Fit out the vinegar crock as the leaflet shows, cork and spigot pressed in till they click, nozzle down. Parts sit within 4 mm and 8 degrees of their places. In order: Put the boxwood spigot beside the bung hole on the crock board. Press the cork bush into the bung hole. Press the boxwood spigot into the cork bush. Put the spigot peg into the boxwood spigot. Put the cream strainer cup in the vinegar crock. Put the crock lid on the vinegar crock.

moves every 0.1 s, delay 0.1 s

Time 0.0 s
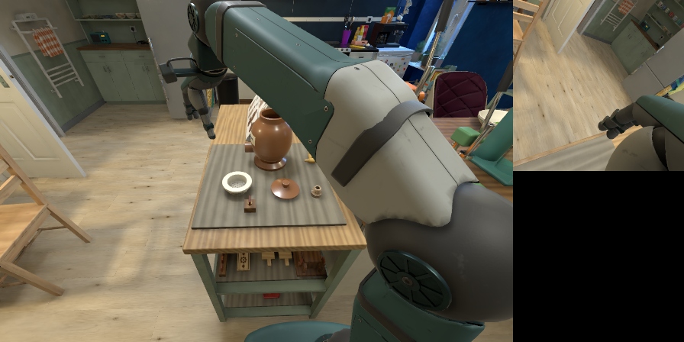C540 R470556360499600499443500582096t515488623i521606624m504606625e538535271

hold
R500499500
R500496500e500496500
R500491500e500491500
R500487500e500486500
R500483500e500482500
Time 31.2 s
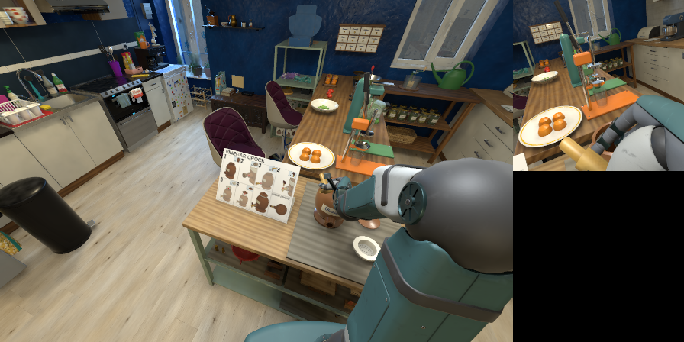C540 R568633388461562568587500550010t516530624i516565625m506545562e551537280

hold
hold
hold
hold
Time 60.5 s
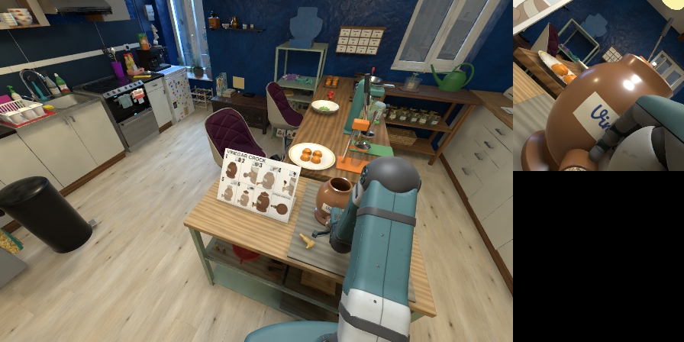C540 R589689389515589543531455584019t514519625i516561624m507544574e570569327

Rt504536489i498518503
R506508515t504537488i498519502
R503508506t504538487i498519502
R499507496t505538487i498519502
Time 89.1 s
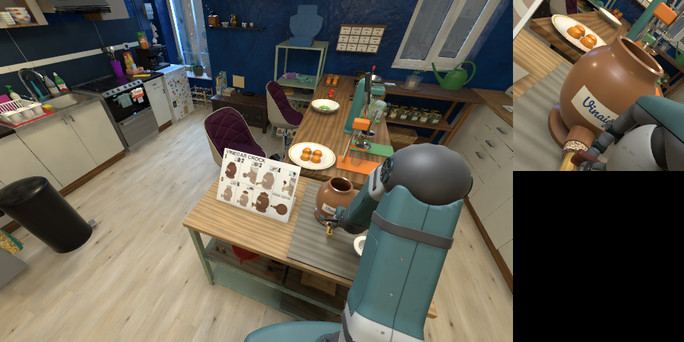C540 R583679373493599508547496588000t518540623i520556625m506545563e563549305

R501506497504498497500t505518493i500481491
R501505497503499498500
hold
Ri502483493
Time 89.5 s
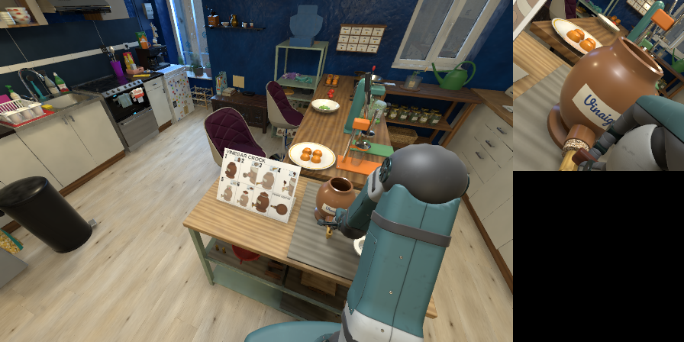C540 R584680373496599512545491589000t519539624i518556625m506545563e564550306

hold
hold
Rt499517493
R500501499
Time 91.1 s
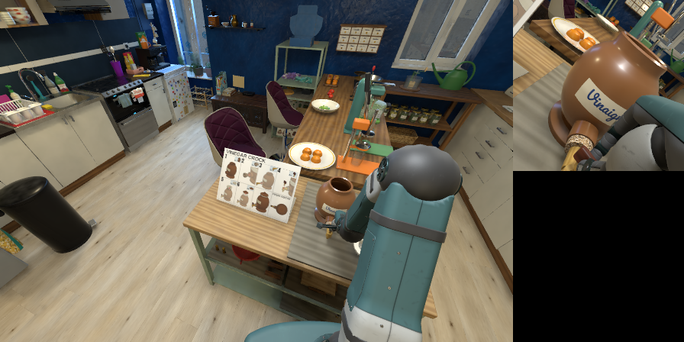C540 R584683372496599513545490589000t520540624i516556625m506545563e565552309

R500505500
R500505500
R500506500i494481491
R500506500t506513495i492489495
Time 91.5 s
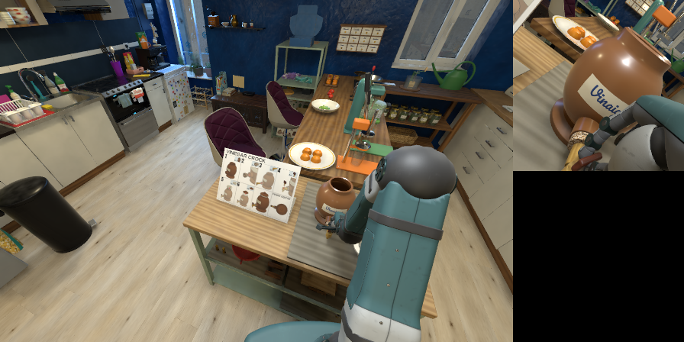C540 R584685372496599513545490589000t513543622i527552624m506545563e566554311

hold
R502500498i500487494
hold
hold
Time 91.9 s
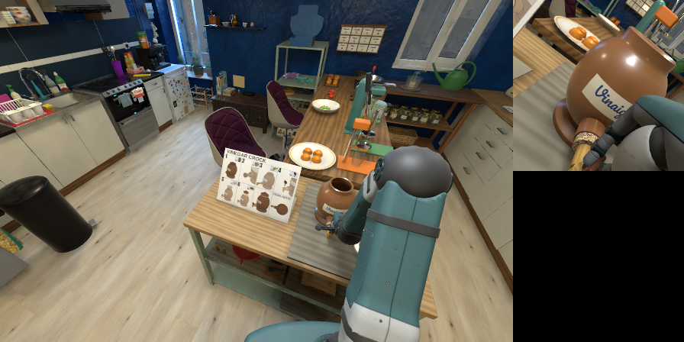C540 R583687373496599513545490589000t504548620i520550623m506545563e566555312

hold
Ri494492496
hold
R502499499t509506498i494492496
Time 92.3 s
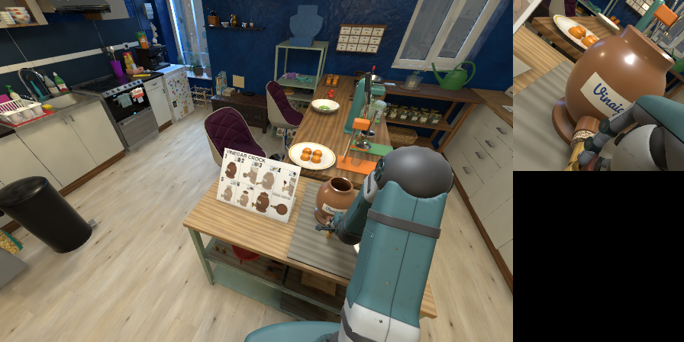C540 R584687372496599513545490589000t508552619i525548623m506545563e566554312

Rt510498502i496497498m500500502
Rt509487505i496507501m500499508
Rt510481505i497513502m500499510
Rt511483504i497514502m500499508
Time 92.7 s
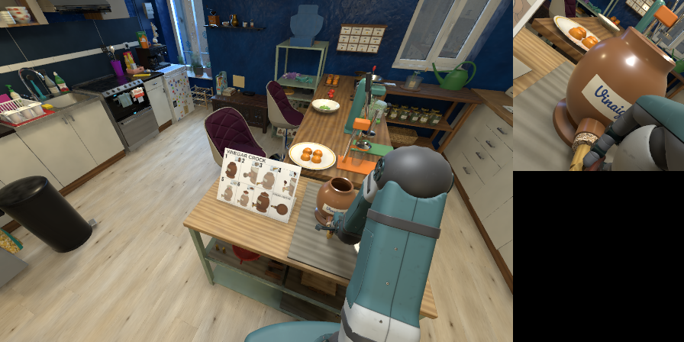C540 R583686373496599513545490589000t503546620i519551624m506544566e566554311

Rt511487502i497511501m500500505
Rt505495501i497506500m500500502
Rt502500500i499500500
Rt499502500
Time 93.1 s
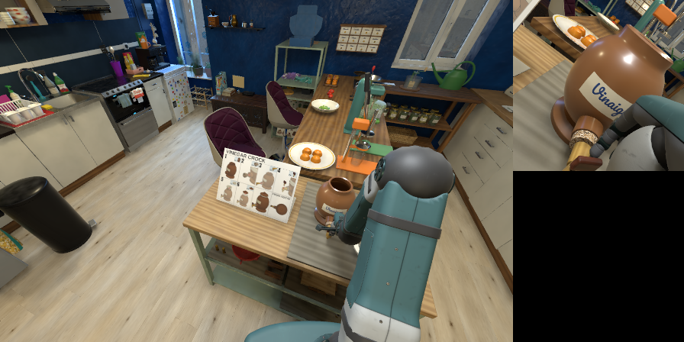C540 R584687372496599513546490588011t516529624i516565626m506544574e566554311

Ri500497500
Rt499501500i500498500
hold
hold
R499501504494498501500
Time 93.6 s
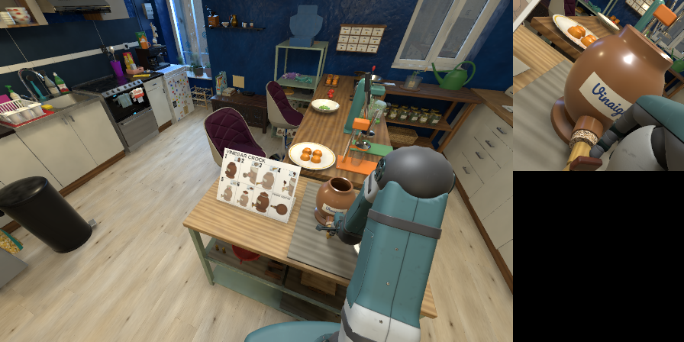C540 R584686372496599513545490588009t515530624i515563626m506544574e566554311

R498501506489496502500
R498500505491496501500
hold
R500499500
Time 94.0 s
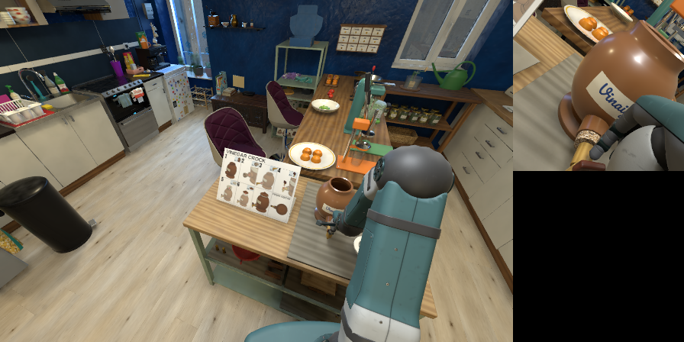C540 R583687373495600503542500591008t515530624i515563626m506544574e565554311

hold
Rt500505500i501494500
hold
Rt500505500i501494500
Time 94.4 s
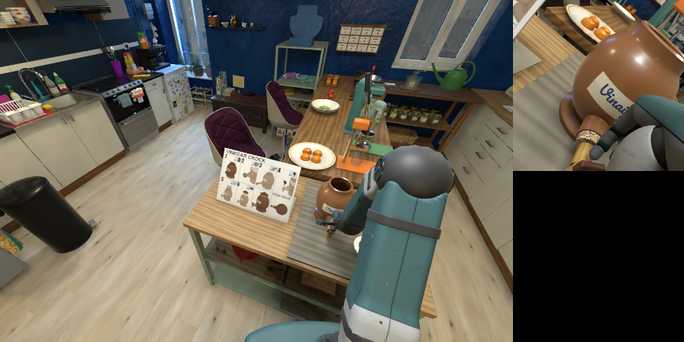C540 R583687374495600502542500591007t515531624i515562626m506544574e565554311

Rt500505500i501494500
Rt500505500i501494500
Rt500501499i500497499
Rt500504498i500495497m500500499
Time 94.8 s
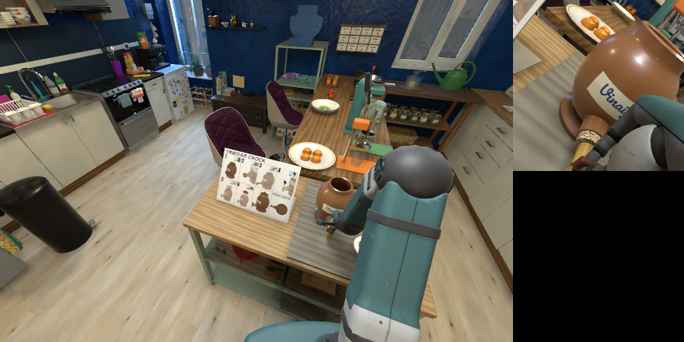C540 R583687374495600502542500591000t515536625i516556627m506544574e565554311

Rt501508497i501492496m500500497
hold
Ri501493498m500500497
Rm500500497
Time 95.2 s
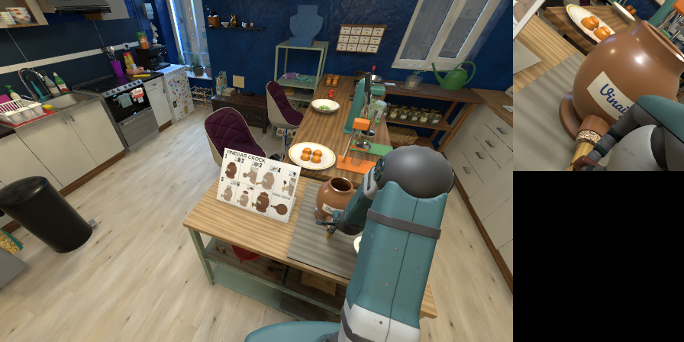C540 R583687374495600502542500591000t516536624i516555625m506544572e565554311

Rm500500497
Rm500500497
R500500500500501501500
R500500500500502502500m500500497
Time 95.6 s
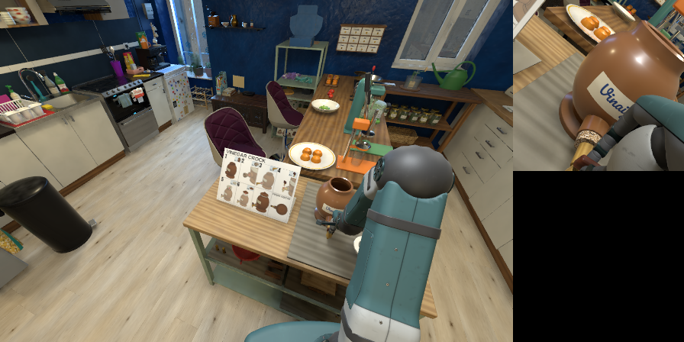C540 R583687374495600502542500591000t516536624i516555625m506544569e565554311

R501500500501504503500
R501500500502505503500
R501500499502505503500m500500497
hold
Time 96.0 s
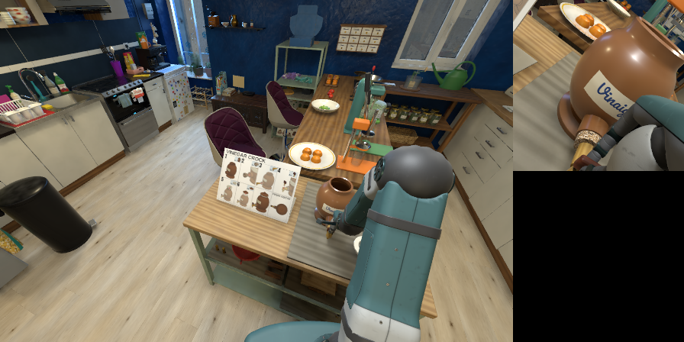C540 R583687374492600504546501589000t516536624i516555625m507544566e565554311

hold
hold
Rt500504499i501496499
Rt500499500i500499500
Rt500498500i500502500
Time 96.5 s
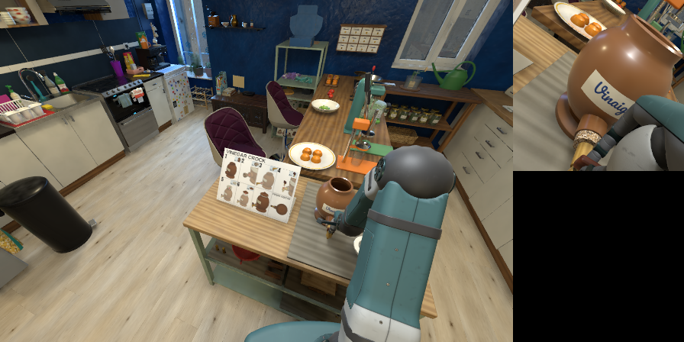C540 R583687374490599505548500587000t516536624i516555626m507544563e565554311

Rt500496500i499504500m500500501
Rt500493500i499509500m500500502
Ri499508500m500499505
Rt500497500m500498505
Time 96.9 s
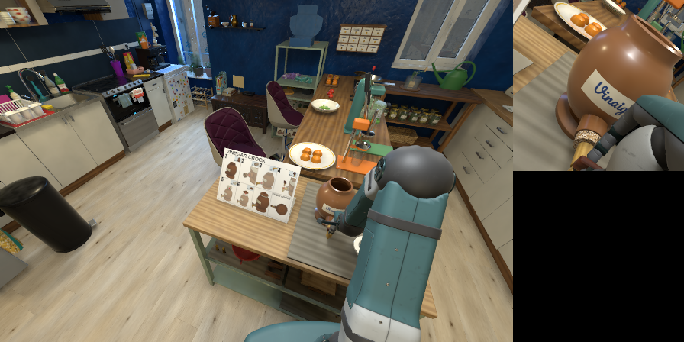C540 R583687374490599505548500587005t515532624i516559626m507544564e565554311

Ri500502500m500500507
hold
hold
R501486500500501500500t500495500i500505500m499500502
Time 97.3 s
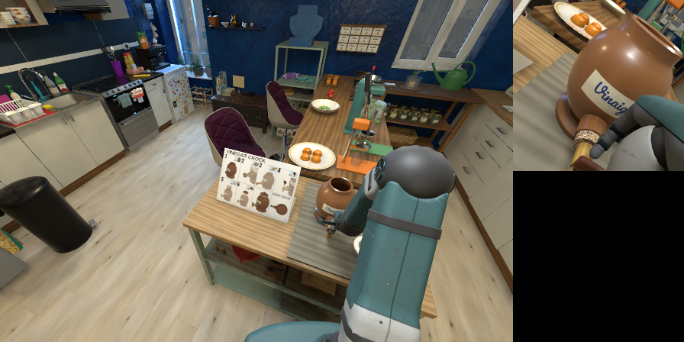C540 R583687374490599505548500587010t515529624i515565626m507543571e565554311

R505474498500502500500t500483500i500517500m499500502
R522477493500504499500t500472500i500528500
R541492487499506497500t500468500i500531499m500500501
R554510486498507496500t500475499i500524498
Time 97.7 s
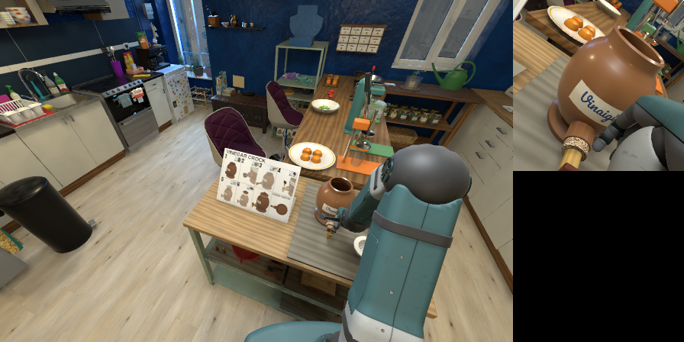C540 R587679373491599505551500586032t515515625i515580626m506543574e565550305

R559521485497507496500t500484498i500514498
R559528484497507496500
R556529484497506496500
R547525486497504497500
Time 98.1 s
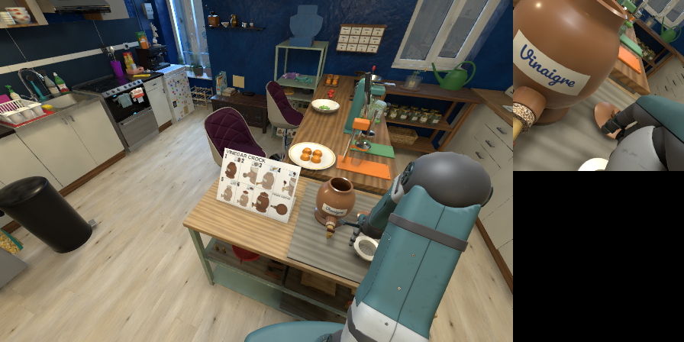C540 R606685367495600503558500581070t515489624i515605624m506543574e576555307

R535518489498503497500
R520510493
hold
hold
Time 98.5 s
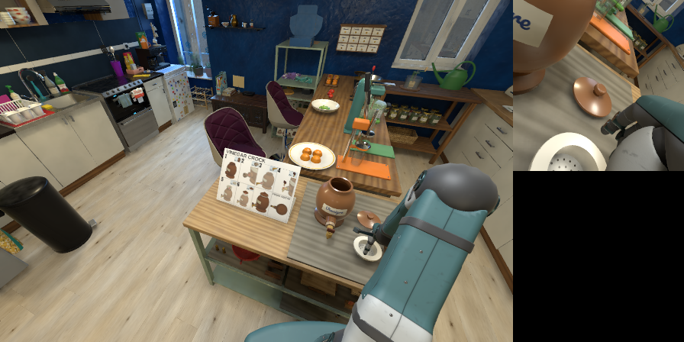C540 R623694363499600500563501578071t515488623i515604624m506543574e585561309

hold
hold
hold
Rt500499500i500504499m500501502
Rt500492497i502512495m499507517
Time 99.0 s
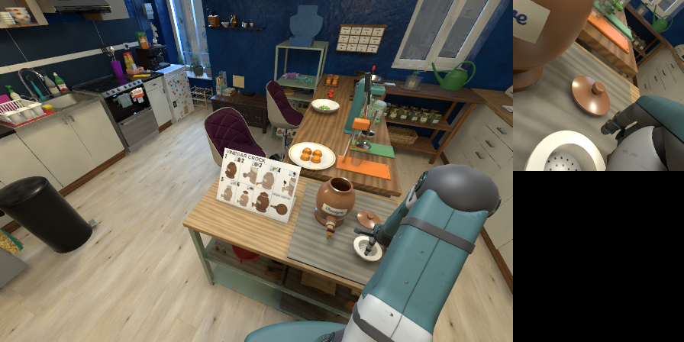C540 R624694362500600500563500578071t515488623i515604624m506543574e585562309

Rt499484491i504519489m498534537
Rt501480486i505524484m498564536
Rt500483487i504514489m499576517
Rt499491491i502508492m500553499
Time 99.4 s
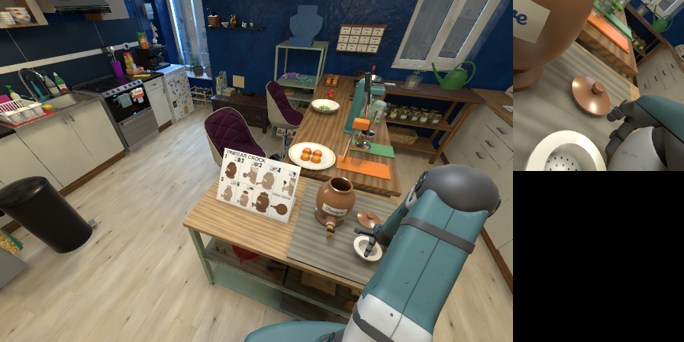C540 R624694362500600500563500578096t516470613i519626612m504587616e585562309

Rt497496496i501502497m500526494
Rm500511495
Rt501502501i500497502m500501501
R501507500t502509508i500489509m500496504
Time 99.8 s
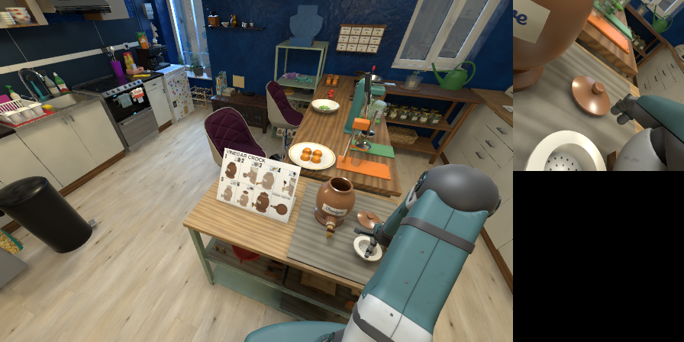C540 R624694362500600500563500578096t513464607i521630607m504628610e585562309

R501516501t502511508m500495504
R502522501t500506505i500495504m500495504
R501524501t500501501i500497502m500495504
R500521500
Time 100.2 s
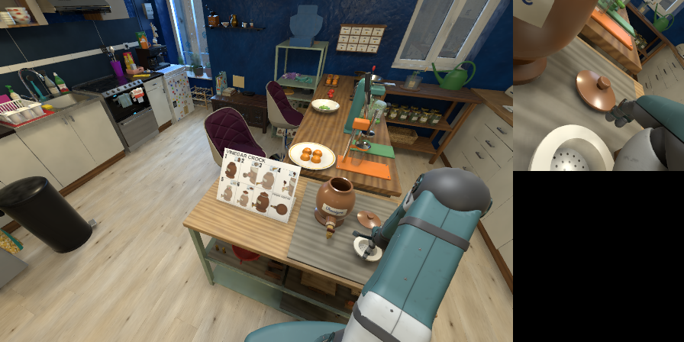C540 R624701363500600500563500578096t515473614i521620615m504623615e588566311

R500517500t500500499
R500510500t500502501
Rt500501500i500498501m500499501
Rt500500501i501500500m500500501
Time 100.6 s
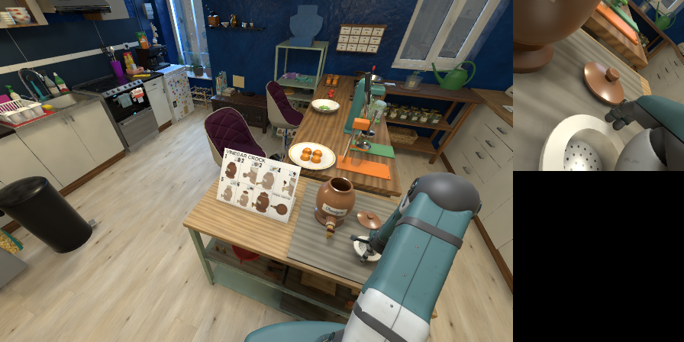C540 R624707363500600500563500578096t515474615i521619616m504619617e590571315

Rm500501500
Rt500502501i500499501m500497502
Rt500505503i500496503m500494504
Rt500505503
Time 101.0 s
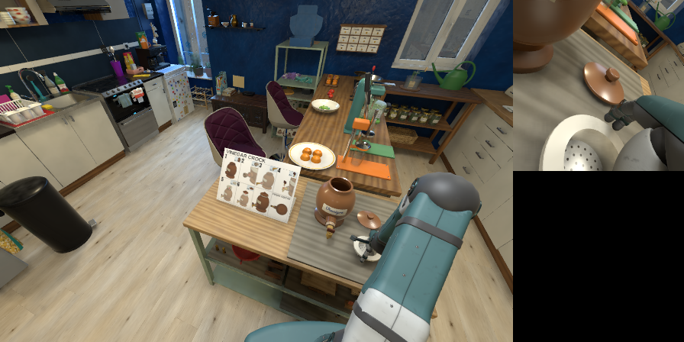C540 R624707363500600500563500578096t515475616i521618617m504618619e590571315

Ri500495503m500494503
Rt500502501i500495503m500494503
Rt500502501i500495503m500494503
Rt500502501i500495503m500495503
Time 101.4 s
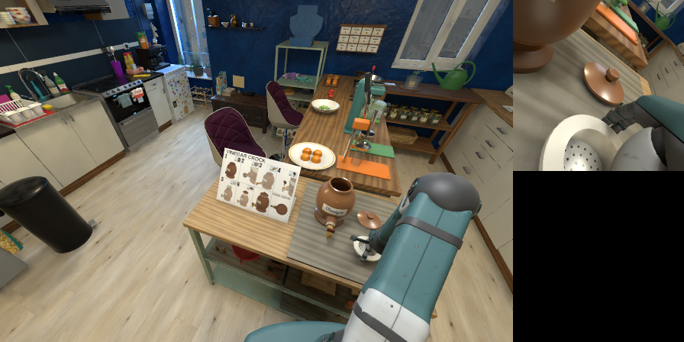C540 R624707363500600500563500578096t515480619i521612621m504610623e590571315

Rt500503502i500495503m500495502
Rt500505503i500500499m500500499
Rt500506503m500501499
Rt500504501i500494502m500497501
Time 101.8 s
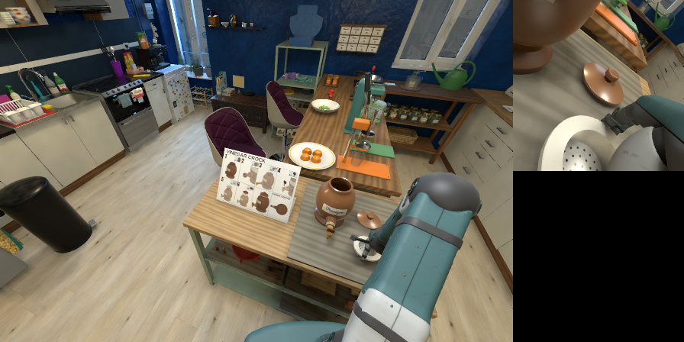C540 R624706363500600500563500578096t515482620i521611622m504608625e590571315

Rt500510502i500490504m500494502
Rt500515503i499486504m500491502
Rt500517504i499487504
hold
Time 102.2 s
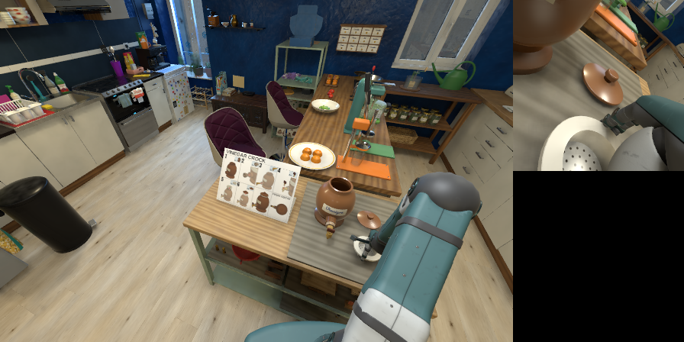C540 R624706363500600500563500578096t515484621i521609623m504607625e590571315

hold
R500492499t500514503
R500483500
R500471503
R499463506
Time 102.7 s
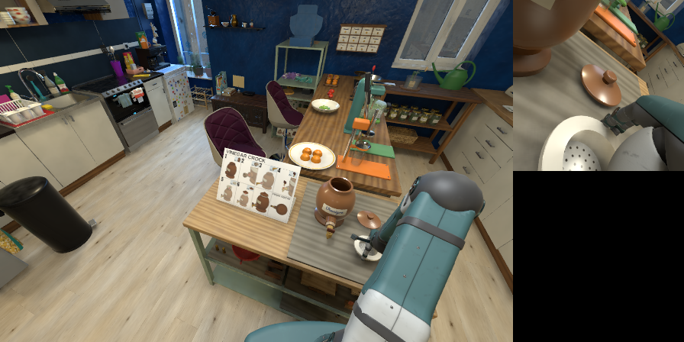C540 R624703363500600500563500578096t516485621i521609623m504607625e589569313

R497453512501498500500
R495446517501497499500
R494443521501496499500t498513503m501492501
R493444524502496499500
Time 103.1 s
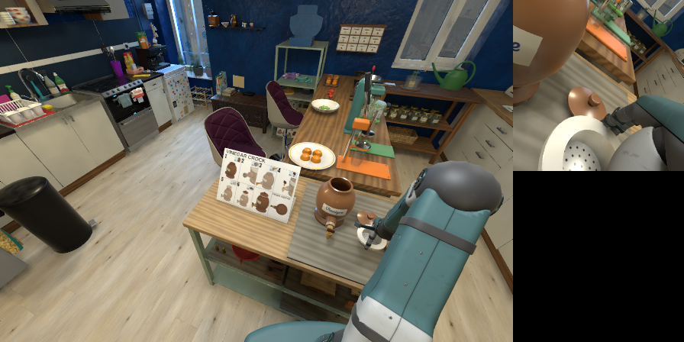C540 R623686367500600501561499579096t516485621i521609623m504607625e581557306

R493445526502496499500
R492445528502496500500
R489448530501495500500
R485450533501494500500
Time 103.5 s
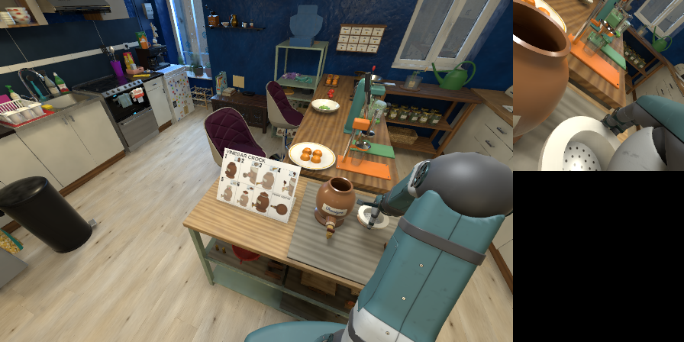C540 R621663377502600503557496582096t515484621i521608623m504607625e572548299

R481455537500493500500
R476461540500492500500
R471470544499491501500
R467479546498490501500
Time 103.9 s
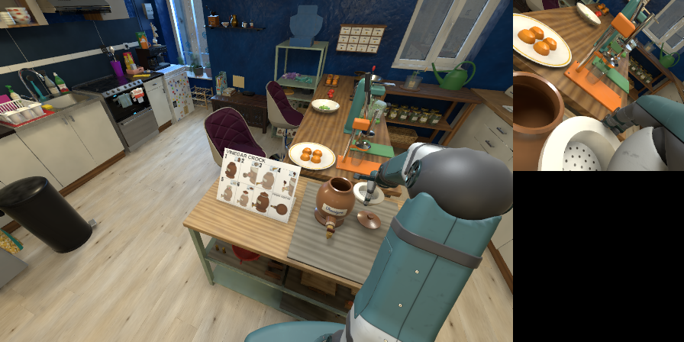C540 R614645392501600504548496587096t515484621i521608623m504607625e567546298

R465493547498490501500
R466504543498491501500
R477517528
R489523512500498500500
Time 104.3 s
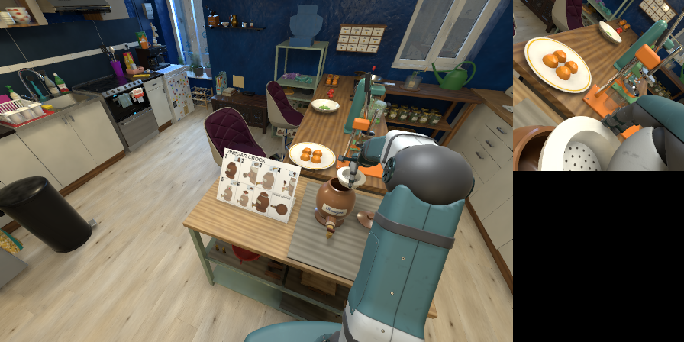C540 R602640408500600500538499593096t515484621i521608623m504607625e564551307

R497517502
hold
hold
hold
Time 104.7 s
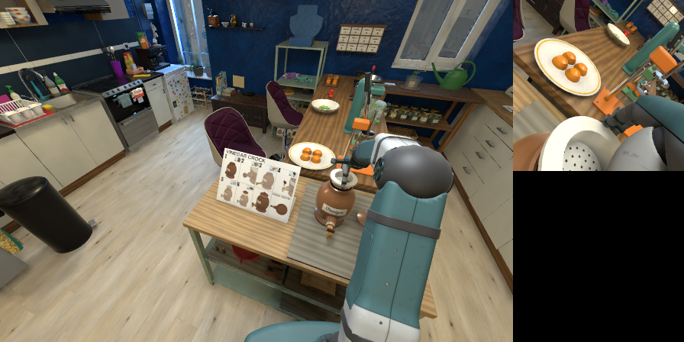C540 R598647413500600500534500594096t515484621i521608623m504607625e565554311

R500500499500499499500
R499501499500498499500
R499502499t501513503m500492501
R499502500
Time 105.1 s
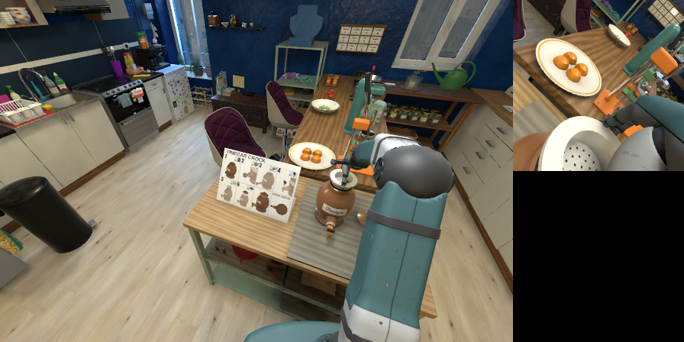C540 R598647413501600500533500594096t515484621i521608623m504607625e565554311

R500503500
R500503500
R500503499
R500502499
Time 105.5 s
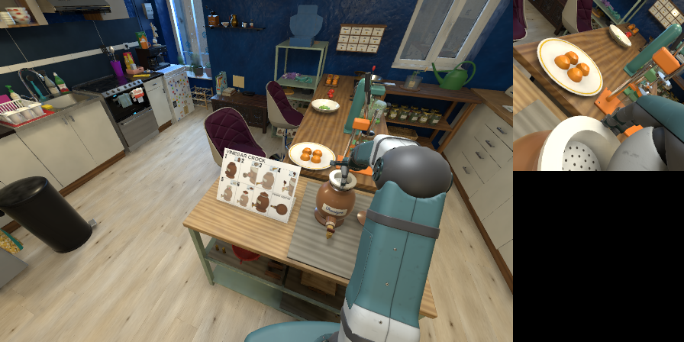C540 R597649413501600500533500594096t516484621i521608623m504607625e565554311

Rt498513503
R500501500
hold
hold
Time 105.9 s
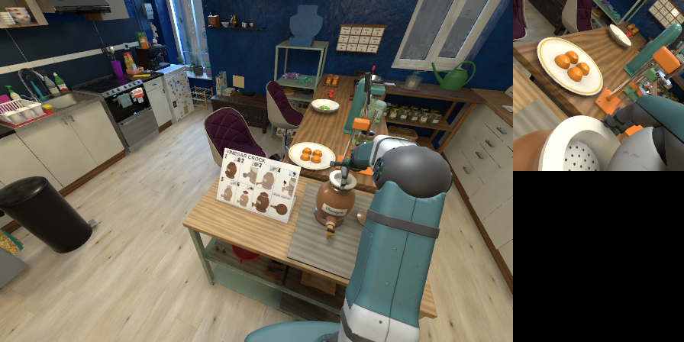C540 R597649413501600500533500594096t516484621i521608623m504607625e565554312

hold
hold
R500500500499499500500
R500502500
R500504500
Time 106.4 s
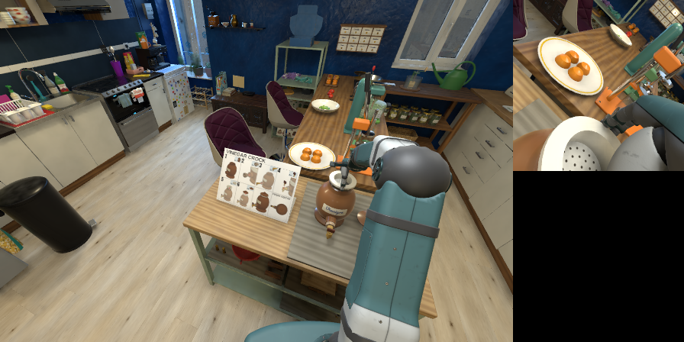C540 R597650413501600499533500595096t515484621i521608623m504607625e565554312

R500504500
R500505500
R500505500
R500506500
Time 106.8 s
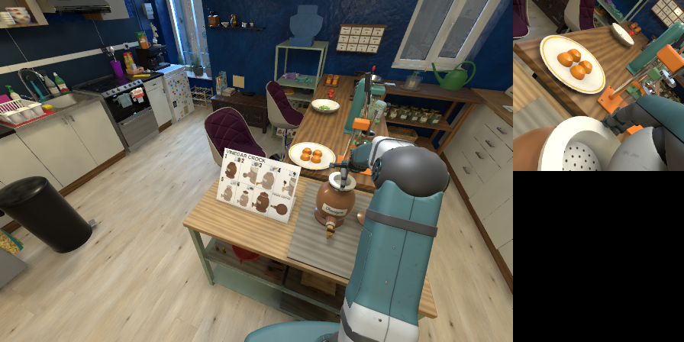C540 R597652413501600499532501595096t515484621i521608623m504607625e565555313

R500505499
R500505499
R500505500
hold
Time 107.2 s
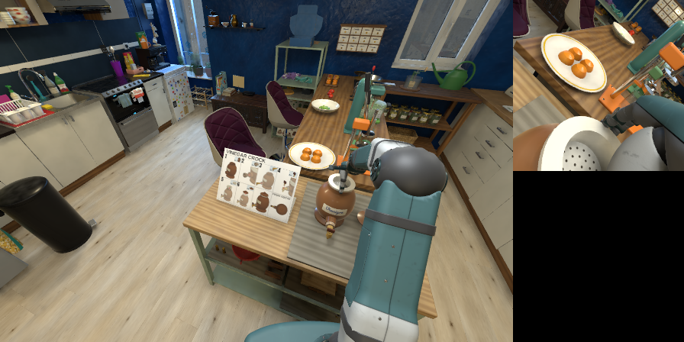C540 R597654413501600499532501595096t515484622i521608623m504607625e565556313

R500501500
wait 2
Rt499506501i500494502m500495501
Rt500499500i500499500m500500501
Rt500498499i500502499m500502499
